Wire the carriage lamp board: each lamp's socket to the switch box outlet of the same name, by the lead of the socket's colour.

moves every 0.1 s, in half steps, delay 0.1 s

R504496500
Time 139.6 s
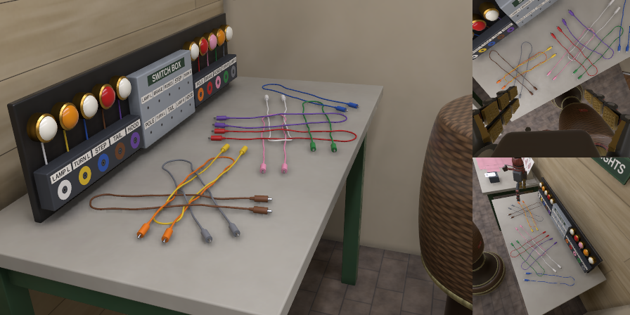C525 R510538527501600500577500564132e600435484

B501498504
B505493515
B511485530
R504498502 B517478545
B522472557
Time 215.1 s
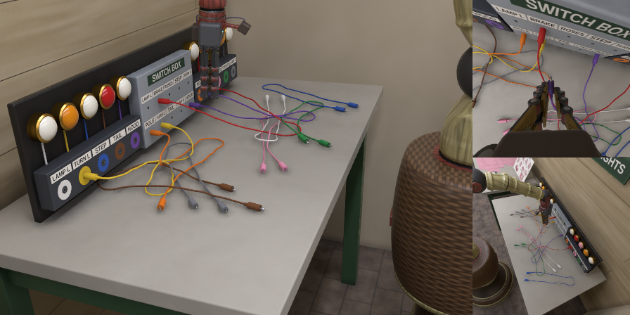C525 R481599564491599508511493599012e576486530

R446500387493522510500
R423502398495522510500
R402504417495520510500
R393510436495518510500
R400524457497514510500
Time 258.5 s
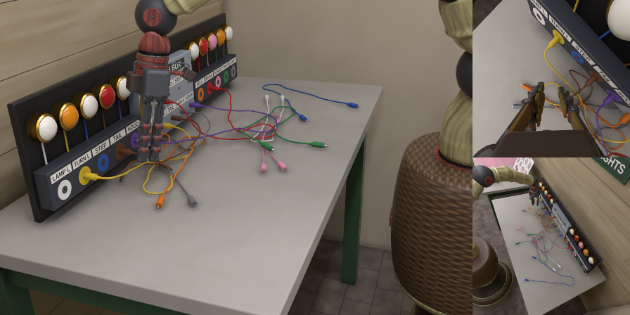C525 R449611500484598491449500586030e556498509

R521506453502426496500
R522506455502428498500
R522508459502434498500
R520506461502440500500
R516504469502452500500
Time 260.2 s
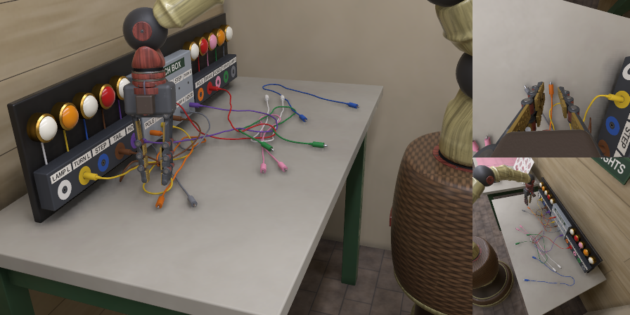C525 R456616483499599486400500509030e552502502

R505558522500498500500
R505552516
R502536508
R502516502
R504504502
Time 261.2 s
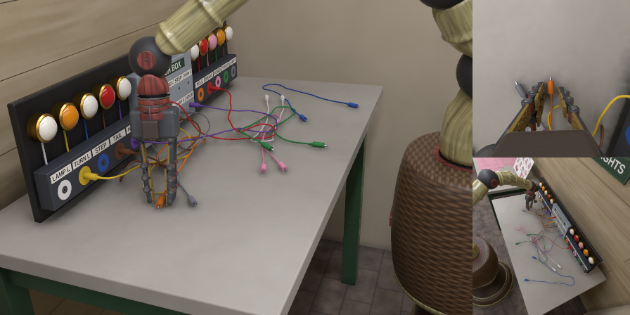C525 R456629487499599486400500508030e548507504

hold
R502500502500498502500
hold
hold
hold
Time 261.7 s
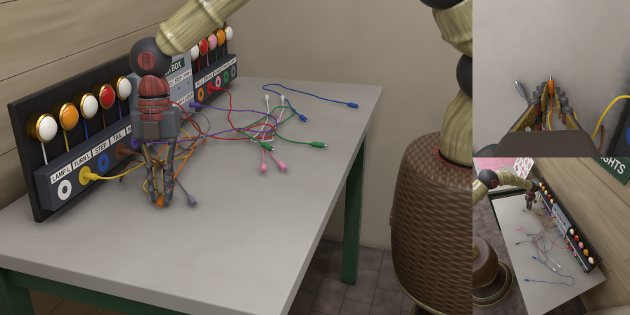C525 R457630487499599486400500508013e548508504

hold
hold
hold
R500480500
R502460504500502502500
R505432516500506500500
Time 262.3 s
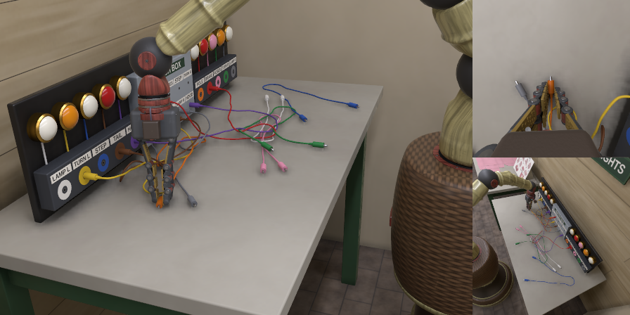C525 R456629487499599486400500507012e548507504

R512416533500514500500
R515406559498524500500
R520410581498532500500
R525422597498540500500
R530436606500544498500
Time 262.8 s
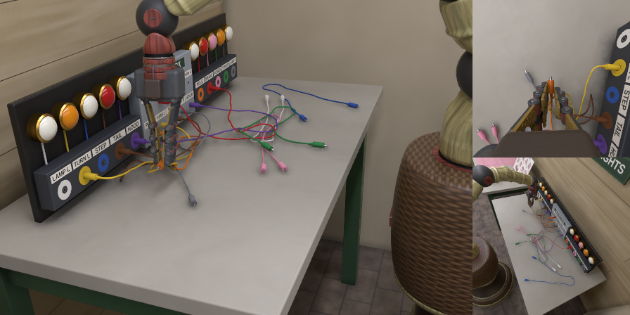C525 R459610498496599486403499523012e558497510

R536454612500546498500
R542470616500548500500
R546486621500552500500
R548492621500552500500
R548496621500552500500
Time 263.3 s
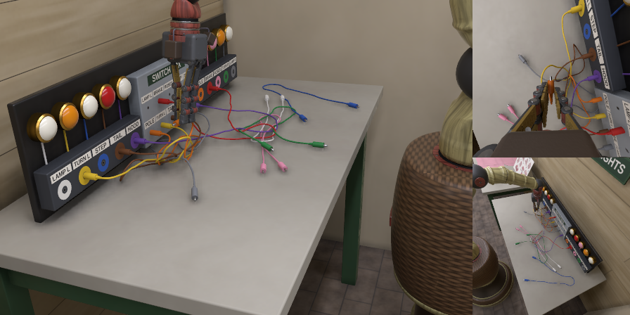C525 R468600527490599487421500561012e570488520

R548498619502552500500
R548498621502552500500
R548496621502550500500
R548496621500550500500
R546496621500552500500
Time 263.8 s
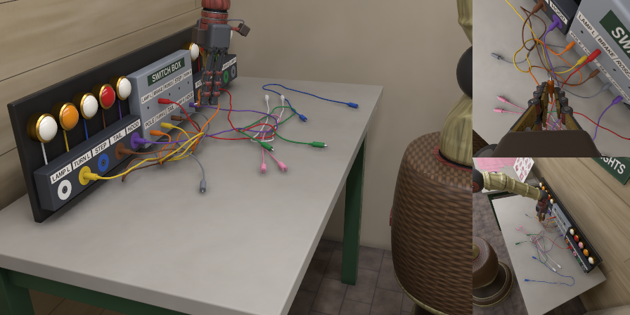C525 R480600557485599493457500590012e579485529

R544498620502552500500
R540502622502552500500
R525510624502550502500
R507518625502548502500
R488526622502544500500
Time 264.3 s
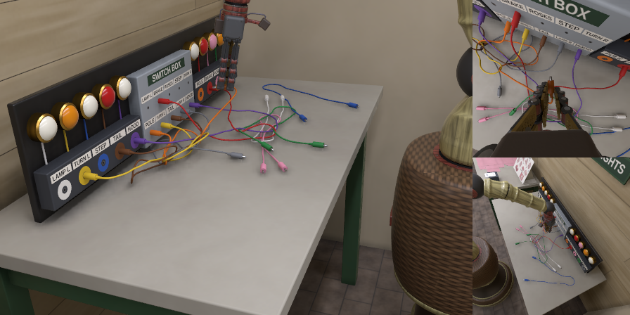C525 R490601588482598499501501600012e583485540

R472534615502538500500
R465544600502532502500
R462548582502526502500
R467546552504516502500
R475538527
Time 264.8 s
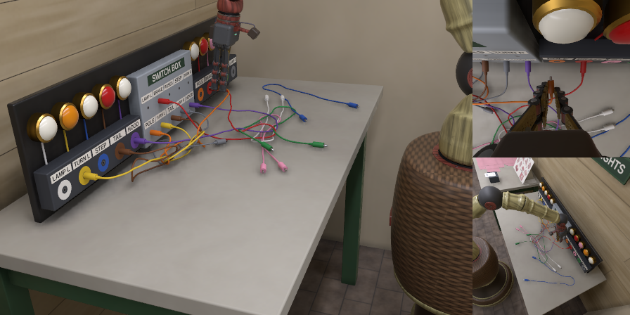C525 R484611616483598505533501594012e572498555

R486522505
R492506498
R498498496500500500500
hold
hold
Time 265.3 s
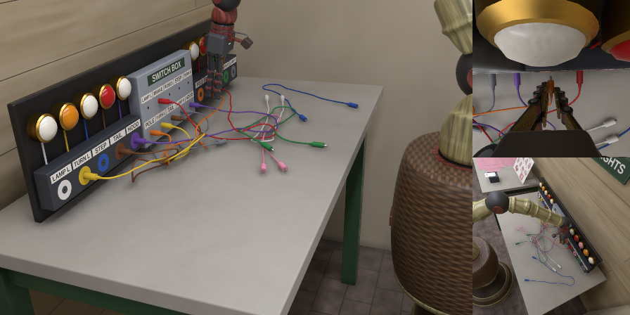C525 R480617620483598507536500593012e568503558

hold
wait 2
R502498496
R500498494
R500498494
hold
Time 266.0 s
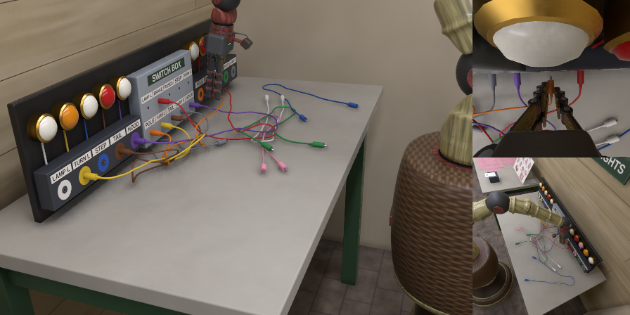C525 R480617620483598506536500593012e568503558

hold
R498496502
R492496504
R490496503
R492496502
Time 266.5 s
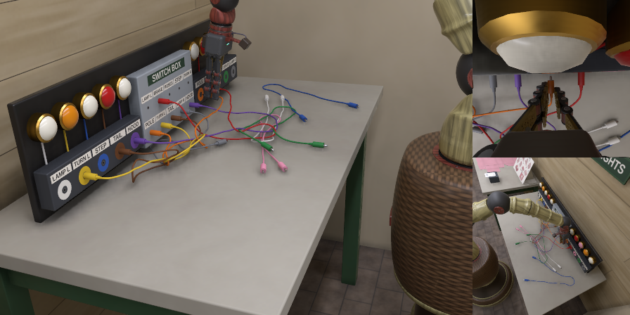C525 R479617620483598506536500593012e567503558

R492494502
R492494502
R492492504502500504500
R492492504502500506500
R490490503504500508500
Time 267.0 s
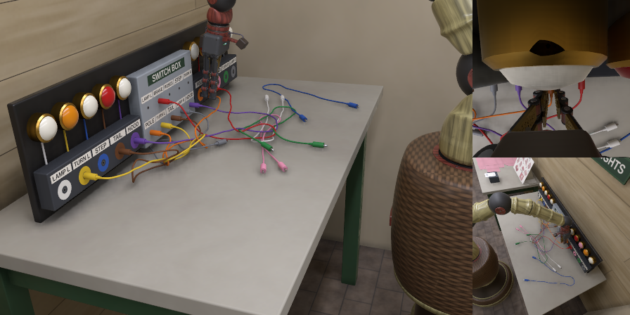C525 R477617621483598506536500593012e566505559

R488488505503500510500
R486486505505500510500
R484484507
R482482507
R479482509504500508500
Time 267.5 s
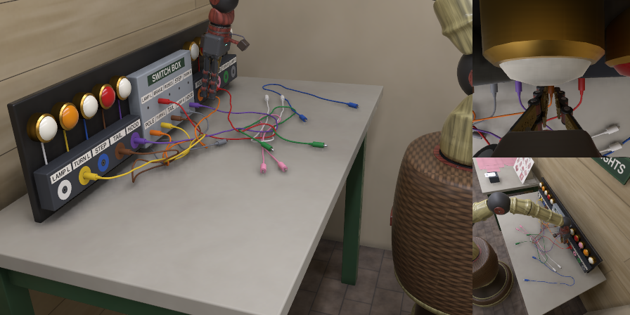C525 R476617621480598507536500593012e566504559

R478480509
R482482507504500508500
R482484507
R482486507
R484488505
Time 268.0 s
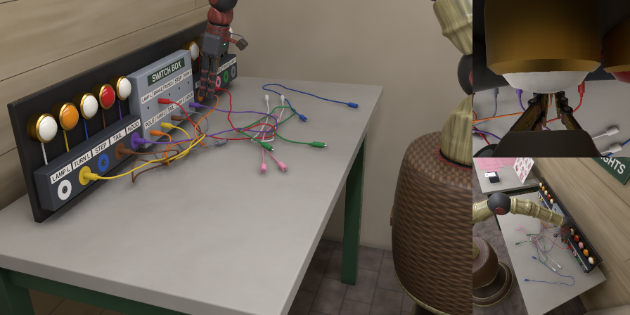C525 R475617621480598507536501593012e566505559

R488490505504502506500
R492492504
R498494502502500502500
R502496500
R504498498
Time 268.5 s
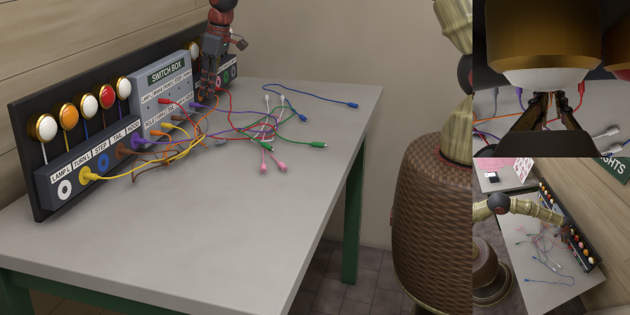C525 R475617621479598508536500593012e566505559

R506498496
hold
hold
R504498498500500498517
R502498498
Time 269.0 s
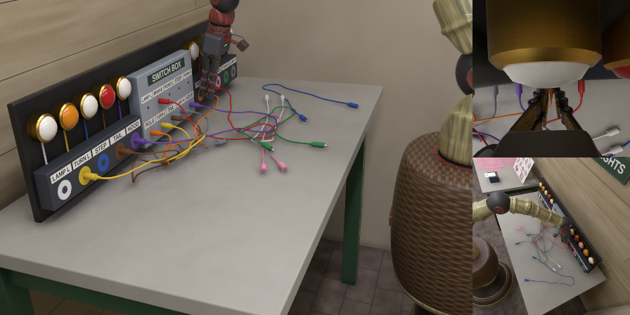C525 R476617621478597508536500593012e567503558

hold
hold
hold
R500496500
hold
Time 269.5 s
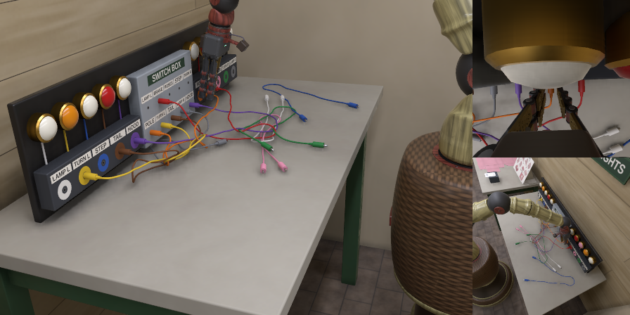C525 R476617621479597508536500593029e567504558

hold
hold
R508480494
R519464489500504500500
R531446474500516500500
R540442454498530500500
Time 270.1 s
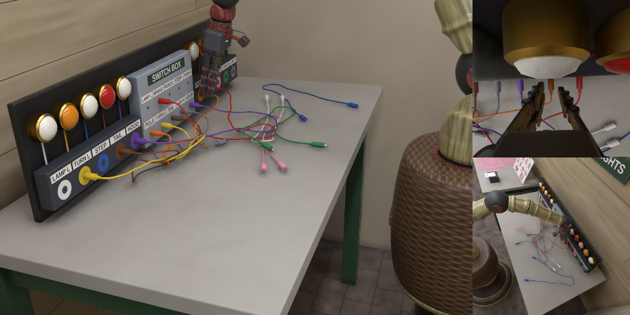C525 R478613620479597509538500592030e568502557

R540454434498550498500
R536474420498566496500
R531488414496574496500
R529488413496576498500
R524488417496576498500
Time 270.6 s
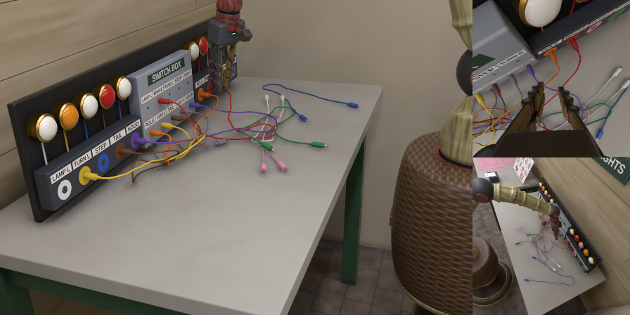C525 R487605602487598516579500562029e576490544

R518488421496576498500
R510488424494576500500
R504490426494576500500
R496488430494576500500
R492488431496576500500
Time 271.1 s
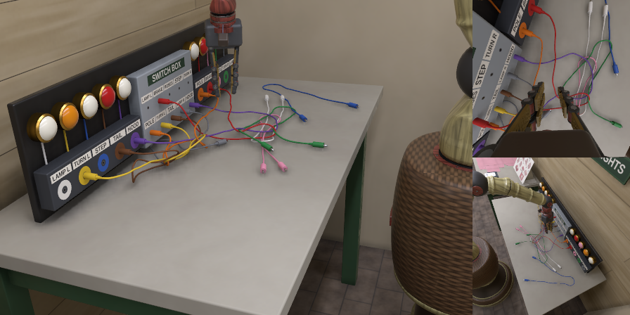C525 R489603582500598518600500499030e577487534

R490494433496574502500
R491506435496572502500
R495530442496566502500
R501552448496556502500
R506558460496542502500
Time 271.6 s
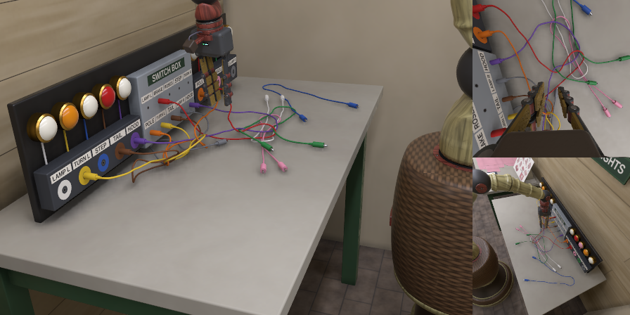C525 R487606566509599513580500440030e571489529

R505548472498530502500
R505526486498516502500
R504510494498506502500
Re486500505
hold
